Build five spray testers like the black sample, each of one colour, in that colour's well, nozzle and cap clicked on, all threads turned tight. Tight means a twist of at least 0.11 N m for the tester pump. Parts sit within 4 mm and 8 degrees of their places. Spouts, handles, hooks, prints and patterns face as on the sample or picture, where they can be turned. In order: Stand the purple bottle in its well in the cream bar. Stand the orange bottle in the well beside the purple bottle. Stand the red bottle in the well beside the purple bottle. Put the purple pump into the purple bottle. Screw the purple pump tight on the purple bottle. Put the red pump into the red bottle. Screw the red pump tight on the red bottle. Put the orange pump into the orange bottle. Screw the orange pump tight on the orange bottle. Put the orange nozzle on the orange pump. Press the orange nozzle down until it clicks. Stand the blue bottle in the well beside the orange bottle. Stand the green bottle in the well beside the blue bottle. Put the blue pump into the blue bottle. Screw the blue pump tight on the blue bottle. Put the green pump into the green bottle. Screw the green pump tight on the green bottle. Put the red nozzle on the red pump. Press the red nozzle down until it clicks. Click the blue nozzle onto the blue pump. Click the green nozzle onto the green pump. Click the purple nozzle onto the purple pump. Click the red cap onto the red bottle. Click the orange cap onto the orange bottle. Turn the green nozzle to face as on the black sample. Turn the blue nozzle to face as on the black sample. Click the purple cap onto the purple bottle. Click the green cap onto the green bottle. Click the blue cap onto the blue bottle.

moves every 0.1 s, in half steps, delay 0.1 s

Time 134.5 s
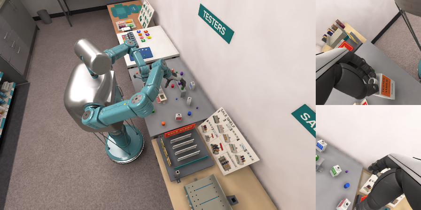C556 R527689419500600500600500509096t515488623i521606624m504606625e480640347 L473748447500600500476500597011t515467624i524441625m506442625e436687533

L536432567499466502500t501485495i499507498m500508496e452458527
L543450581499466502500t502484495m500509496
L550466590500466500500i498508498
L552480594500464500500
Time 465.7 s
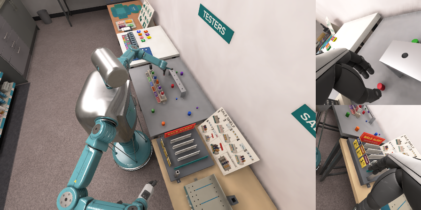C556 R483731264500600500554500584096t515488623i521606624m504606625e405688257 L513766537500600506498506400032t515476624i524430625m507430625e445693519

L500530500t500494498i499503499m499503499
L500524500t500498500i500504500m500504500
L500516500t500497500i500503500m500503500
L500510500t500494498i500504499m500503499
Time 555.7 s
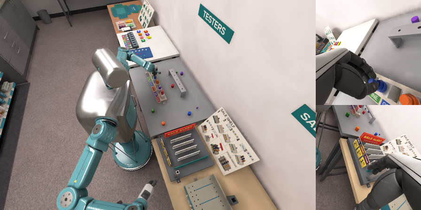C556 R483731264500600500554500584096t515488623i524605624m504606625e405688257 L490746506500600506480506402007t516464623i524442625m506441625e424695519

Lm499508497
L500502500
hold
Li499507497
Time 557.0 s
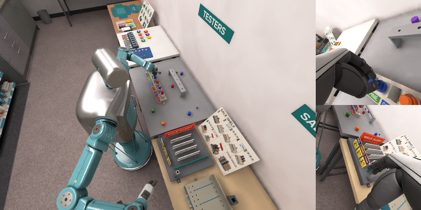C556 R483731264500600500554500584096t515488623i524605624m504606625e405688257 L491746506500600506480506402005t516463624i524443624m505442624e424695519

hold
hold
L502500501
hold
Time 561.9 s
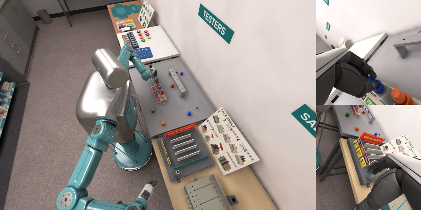C556 R483731264500600500554500584096t515488623i524605624m504606625e405688257 L490749506516595528483531406005t516460623i524441626m506439626e433691521

Lt500497499i499504498m500506498
Lt500497499m500505498
Lt500502500i500500501m500498500
Lt501502500i499500500
hold
Lt501502500m501498500
Lt501502500i500501500
Lt501502500m501498500
Lt500503500m500498500
Lt499504501m500499500
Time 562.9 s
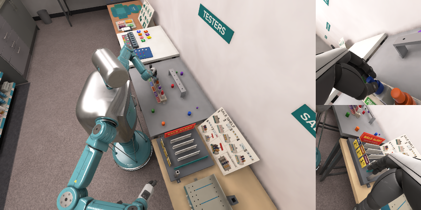C556 R483731264500600500554500584096t515488623i524605624m504606625e405688257 L490749506516595528483531406011t517464623i524441626m507436625e433691521

Lt499504500
Lt499503500m500501500
Lt498504500
Lt499502500
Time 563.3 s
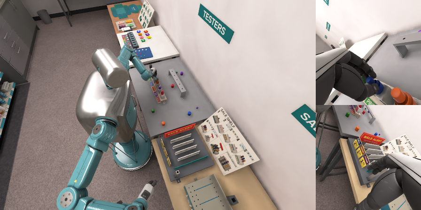C556 R483731264500600500554500584096t515488623i524605624m504606625e405688257 L490749506515595528483531406015t516467623i524441626m507435625e433691521

hold
Lt500504501i500492499m499497500
L502500501t500509502i501484499m499492500
L501498503t500510501i500485499m500491500
L501496503t500507501i499492500
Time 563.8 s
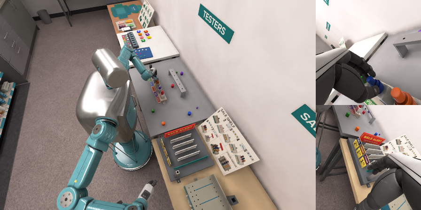C556 R483731264500600500554500584096t515488623i524605624m504606625e405688257 L490750506515595528483531406024t515473624i524434625m506433625e433691520

L502494501m500497500
L502490501
L503486502e502486504
L502490501e503490502
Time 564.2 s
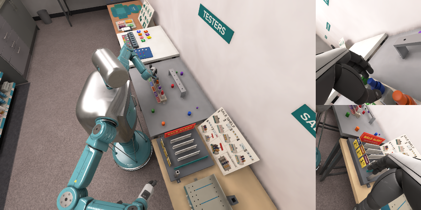C556 R483731264500600500554500584096t515488623i524605624m504606625e405688257 L491748506515595528483531406038t515480625i523426625m506427625e433690521

L502496501e501494503
hold
hold
hold
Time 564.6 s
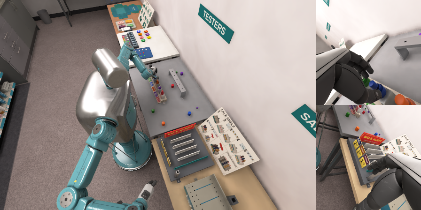C556 R483731264500600500554500584096t515488623i524605624m504606625e405688257 L491747507515595528483531406038t515480625i523426625m506427625e433688521

L513498499499500502500
L528498496495502504500
L550494496489502507500
L566490497481504512500
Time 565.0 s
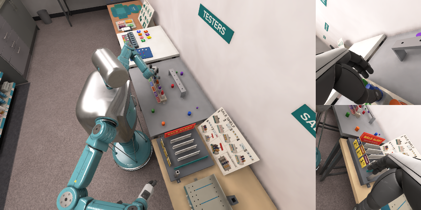C556 R483731264500600500554500584096t515488623i524605624m504606625e405688257 L495746506514596526482528406038t515480625i523426625m506427625e436688521

L578486507475506513500
L586486521474506515500
L586486535475506513500
L576490541476506511500
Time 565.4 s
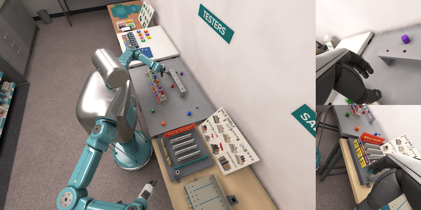C556 R483731264500600500554500584096t515488623i524605624m504606625e405688257 L511744508504600508477509403038t515480625i523426625m506427625e441694519

L546494529487504506500
hold
hold
hold
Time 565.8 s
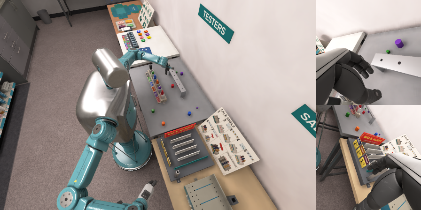C556 R483731264500600500554500584096t515488623i524605624m504606625e405688257 L519743513500600500474500403038t515480625i523426625m506427625e446697518

L511494512
L525488525500502500500
L537490542503504499500
L549496554503504499500
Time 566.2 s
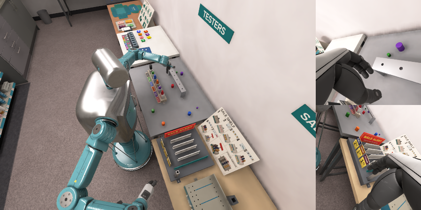C556 R483731264500600500554500584096t515488623i524605624m504606625e405688257 L523741516500600500473500404038t515480625i523426625m506427625e447697518

L557502564503504499500
L561508569504506498500
L562518570504506498500
L562530567504506498500
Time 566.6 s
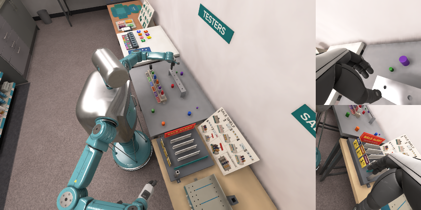C556 R483731264500600500554500584096t515488623i524605624m504606625e405688257 L535742530500600502470502405038t515480625i523426625m506427625e453700515

L554548560504506498500
L546562550505506496500
L532568536505506496500
L519568522504504498500
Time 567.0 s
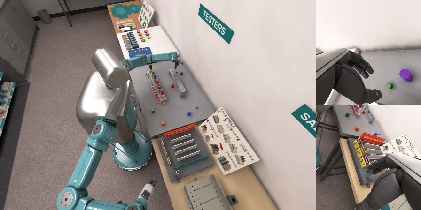C556 R483731264500600500554500584096t515488623i524605624m504606625e405688257 L546753542501600504466504406038t515480625i523426625m506427625e462705510

L510556511504504498500
L504540505
L500520500
hold
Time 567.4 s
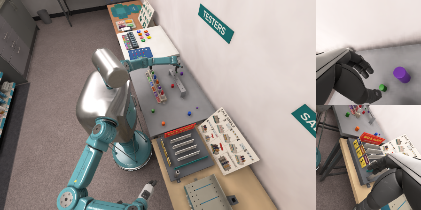C556 R483731264500600500554500584096t515488623i524605624m504606625e405688257 L547764544502600506464506407038t515480625i523426625m506427625e465710506

L500500500
hold
L500502500t500496500i500502500m500502500
L500512500t500490500i500507500m500508500
L500524500t500487500i500511500m500512500
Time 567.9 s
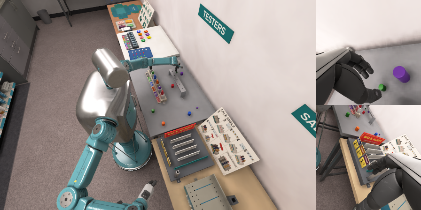C556 R483731264500600500554500584096t515488623i524605624m504606625e405688257 L548764544503600506464506407036t515478625i523427625m506428625e465710506

L500532500t500495500i500511500m500511500
L500534500t500495500i500504500m500505500
L500530500i500504500m500503500
L498524499t500495499i500500499m500501500
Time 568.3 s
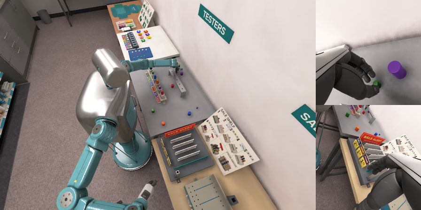C556 R483731264500600500554500584096t515488623i524605624m504606625e405688257 L547771544502600506464506407016t515469625i523438625m506439625e466712504

L498516499t500498500i500501500
L500510500i500501501
Li500501501
hold
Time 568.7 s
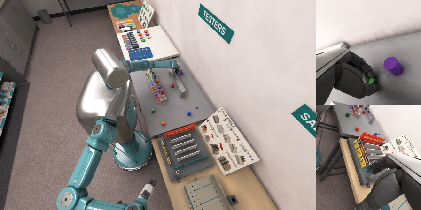C556 R483731264500600500554500584096t515488623i524605624m504606625e405688257 L547774544503600506464506407012t515466625i523439626m506440625e466713503

Lt500501500
hold
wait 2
L500502500499500502500t500495500i500506500m500505500
hold
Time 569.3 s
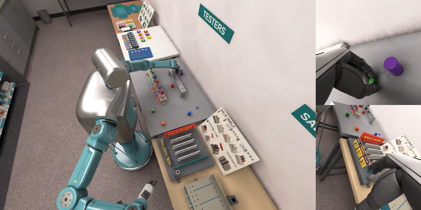C556 R483731264500600500554500584096t515488623i524605624m504606625e405688257 L547774544502600506464506407012t515466624i523440626m506440625e466713503

Lt500499500i500504500m500505500
L500504500502500501500t501496499i500502499m500501499
Lt501492497i499504498m500502498
L500504500t501490497m500502498
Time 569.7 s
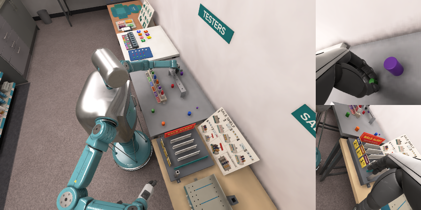C556 R483731264500600500554500584096t515488623i524605624m504606625e405688257 L547774544502600506464506407009t515466625i524442626m506443626e467713502

Lt501490497i499505498m500504498
hold
L500500500
L500486500
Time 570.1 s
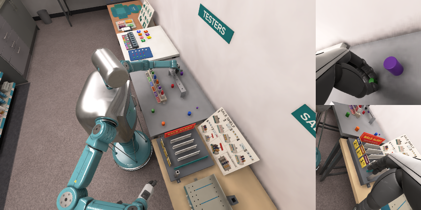C556 R483731264500600500554500584096t515488623i524605624m504606625e405688257 L547774544502600506464506407007t515464624i524442626m507443625e467713502

L500468500e493482515
L500444500
L502430501
L502428501
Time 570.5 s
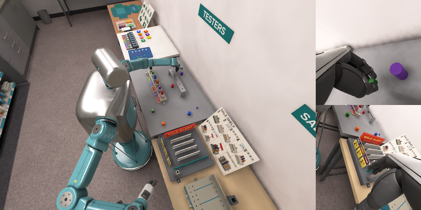C556 R483731264500600500554500584096t515488623i524605624m504606625e405688257 L547765544502600506464506407007t515465625i524443626m507443625e466710505

L500434500
L500448500
L499464502
L500480500
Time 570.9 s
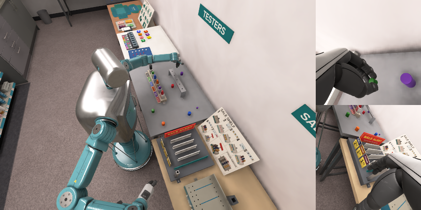C556 R483731264500600500554500584096t515488623i524605624m504606625e405688257 L547753544502600506464506407007t515465625i524443626m507443625e464706508

hold
hold
hold
L500492500500512500500
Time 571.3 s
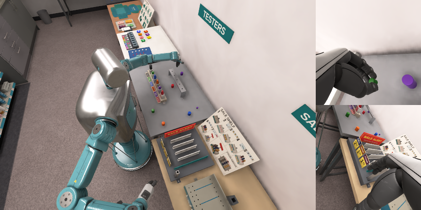C556 R483731264500600500554500584096t515488623i524605624m504606625e405688257 L547751544502600506464506407007t515465625i524443626m507443625e464705509

L496482500500528500500
L488472500500542500500
L482468496498554499500
L472466492498562499500
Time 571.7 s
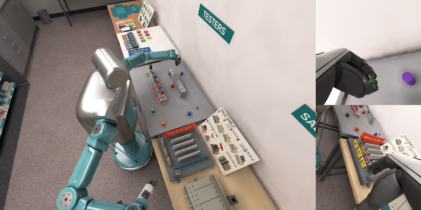C556 R483731264500600500554500584096t515488623i524605624m504606625e405688257 L546747544503600506443506418007t515465625i524443626m507443625e459702513

L464468489500566500500e429400545
L459474486500570500500
Re500500500 L461478480497570501500e471336517
L464482482497562501500e490376501
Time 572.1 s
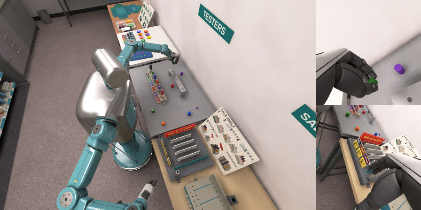C556 R483731264500600500554500584096t515488623i524605624m504606625e405688257 L538741541505600504411506455007t515465625i524443626m507443625e445680522

L464484494498552499500e483432497
L463490495500550500500e474480500
L461490494500554500500e467506503
L461492490497558501500e475514503
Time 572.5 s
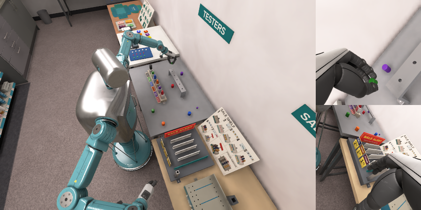C556 R483731264500600500554500584096t515488623i524605624m504606625e405688257 L532738539506600502401506488007t515465625i524443626m507443625e441663522

L460494484497562501500e485512502
L457494482500568500500e492512502
L456492484501570498500
L453494485500570500500t502490497
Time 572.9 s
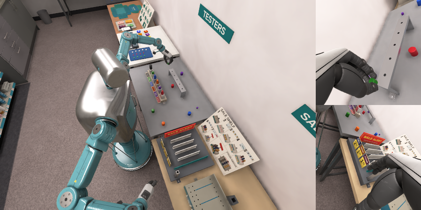C556 R483731264500600500554500584096t515488623i524605624m504606625e405688257 L522736536506600498408506539007t515465625i524443626m507443625e437665522

L453498485500570500500
L453498485500570500500
L453498485499570502500
L453498485501570503500
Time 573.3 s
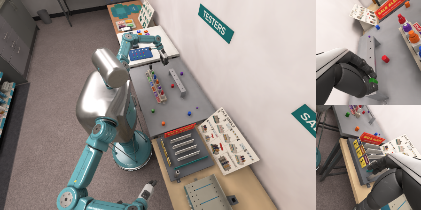C556 R483731264500600500554500584096t515488623i524605624m504606625e405688257 L512735532505600495439507579007t515464624i524442626m507443625e438669522

L453500485502570501500
L453500485502568501500
L453502485501568503500
L454502487501570503500
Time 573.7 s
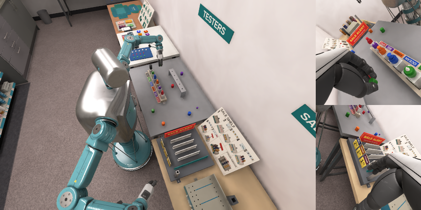C556 R483731264500600500554500584096t515488623i524605624m504606625e405688257 L502735529503600494485506599007t515464624i524442626m507443625e442672522

L455506486500570500500
L453508485500568500500
L455512486502568501500
L459518486502568501500
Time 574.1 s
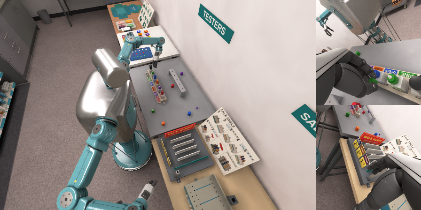C556 R483731264500600500554500584096t515488623i524605624m504606625e405688257 L491736526499600494535506593007t515464624i524442626m507443625e443674522

L470526488500562500500
L479530492499554502500
L489526495499542502500
L497520498500530500500
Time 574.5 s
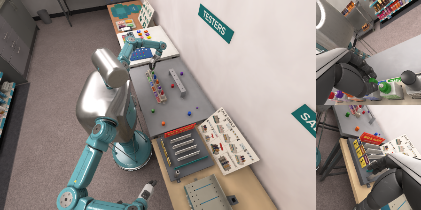C556 R483731264500600500554500584096t515488623i524605624m504606625e405688257 L486742524497600494571506570007t515464624i524442626m507443625e444675522

L500512500
L500504500500504500500
hold
hold
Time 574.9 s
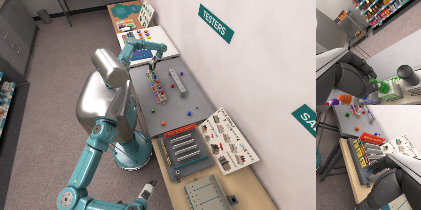C556 R483731264500600500554500584096t515488623i524605624m504606625e405688257 L485744524496600495578506562007t515464624i524442626m507443625e445677522

L501504498502500501500
L501508498t502486496i498508498m499505498
L500510500503500499500t503483494i498509497m499507497
hold
L500504500i498510496
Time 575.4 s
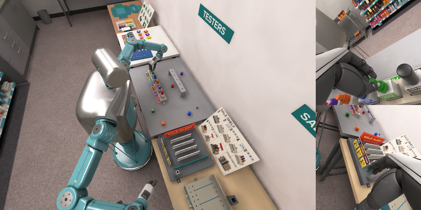C556 R483731264500600500554500584096t515488623i524605624m504606625e405688257 L485745524496600496578506562006t515463624i524442626m506443625e445677522

Lt502484494
L500502500
hold
hold
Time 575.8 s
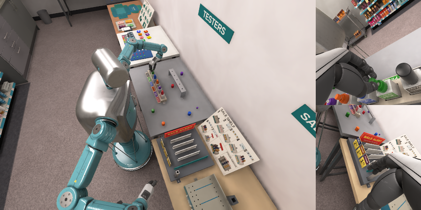C556 R483731264500600500554500584096t515488623i524605624m504606625e405688257 L485746524496600496578505562005t515463624i524442626m506443625e445677522

L500502500
L500504500
L500506500
L500508500
L502510501
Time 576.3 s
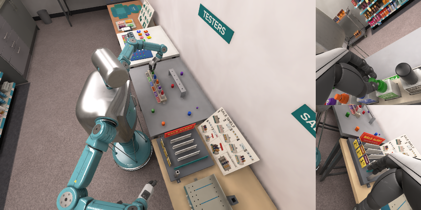C556 R483731264500600500554500584096t515488623i524605624m504606625e405688257 L485746524496600496578505562005t515463624i524442626m506443625e446677522

L502512501
hold
hold
hold
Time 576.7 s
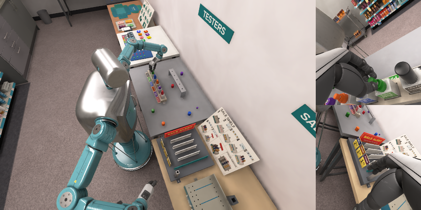C556 R483731264500600500554500584096t515488623i524605624m504606625e405688257 L485747524496600496578505562005t515463624i524443626m506443625e446678522

L500508500498500503500t502479492i497513495m500509496
L502512501495500504500t503477491i497514495
L501516503494500506500
L502518501497500505500
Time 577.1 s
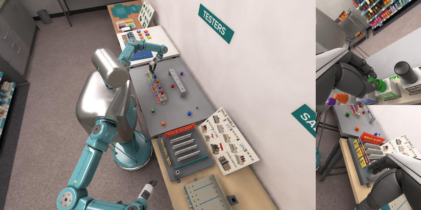C556 R483731264500600500554500584096t515488623i524605624m504606625e405688257 L485747524494600494578508562004t515462624i525443625m506444624e447679521

L502516501498500503500
L500516500
hold
hold
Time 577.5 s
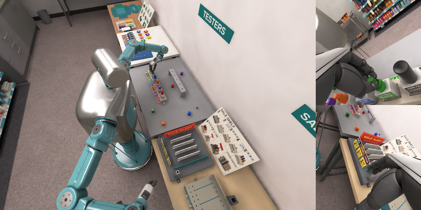C556 R483731264500600500554500584096t515488623i524605624m504606625e405688257 L486748524492599493577511562004t515462624i525444625m506444624e449681521

L502524501498500503500
L502532501495500508500
L502534501495500508500t502478491i497511495m499510496
L502532501494500506500
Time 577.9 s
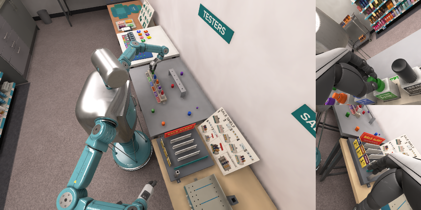C556 R483731264500600500554500584096t515488623i524605624m504606625e405688257 L486749524489599490577515562003t515462624i525444625m506444624e450683520

L500532500
L500528500499502502500
L498520499
L498512499
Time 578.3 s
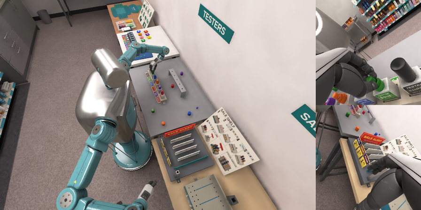C556 R483731263500600500554500584096t515488623i524605624m504606625e405688257 L486749524487598488577518562003t515461623i525443625m506443624e452685519

L498508499
L498504499
hold
hold
L500504500t502481493i497511497m500509496
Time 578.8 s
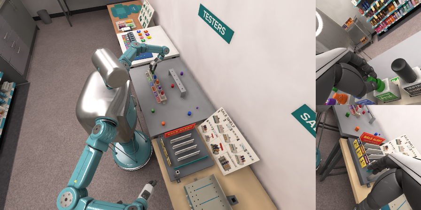C556 R483731264500600500554500584096t515488623i524605624m504606625e405688257 L486749524487598489577518562003t515461623i525443625m506443625e452685520

Lt502485495i497509498m500507497
L500504500t502489496i497508497m500506497
Lt501491497i498507498m500505498
Lt501492497i498506497m500504498
Lt501493498i499505498
Lt500502500i500500501m500498500
Lt501501500i500500501
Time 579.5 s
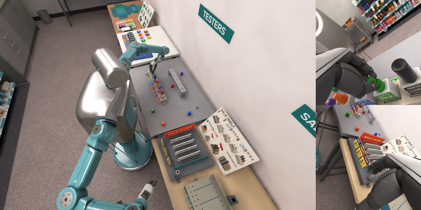C556 R483731264500600500554500584096t515488623i524605624m504606625e405688257 L486749524487598488577518561005t515462624i524442626m506443625e452685520

Lt502501500i500501500m501498500
Lt502501500m501498500
hold
hold
Li500501500m500498500
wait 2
Lt500502500m500498500
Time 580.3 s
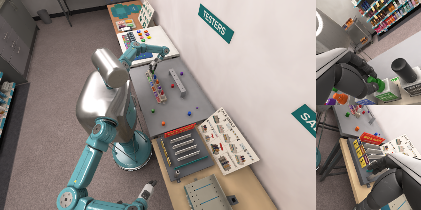C556 R483731264500600500554500584096t515488623i524605624m504606625e405688257 L486749524486598488577518561009t517465624i525442626m507439625e452685520

Lm500498500
Lm500498500
Lm500498500
Lt501502500m500498500
L500500500t499504501i499495499m500500501
Lt498510501i499489499m500495501
L498500499t498513500i499485499m500491500
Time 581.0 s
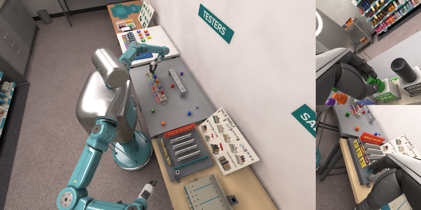C556 R483731264500600500554500584096t515488623i524605624m504606625e405688257 L486749524487598488577518561014t517467624i525442626m507436625e452685520

Lt499510500
hold
hold
hold
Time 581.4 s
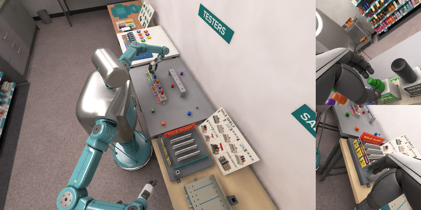C556 R483731264500600500554500584096t515488623i524605624m504606625e405688257 L485749524487598488577518561038t515479624i524427625m507427625e452685520

hold
L500498500
hold
L500494500
L498488499
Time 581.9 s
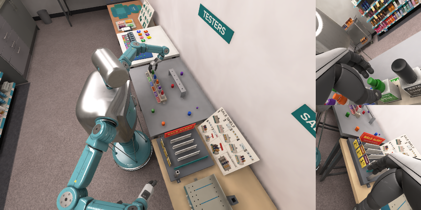C556 R483731264500600500554500584096t515488623i524605624m504606625e405688257 L485749524487598488577518561038t515480624i524427625m507427625e452685520

L498480499e500480504
L501474498e498474503
L500472500e500474504
L498482499
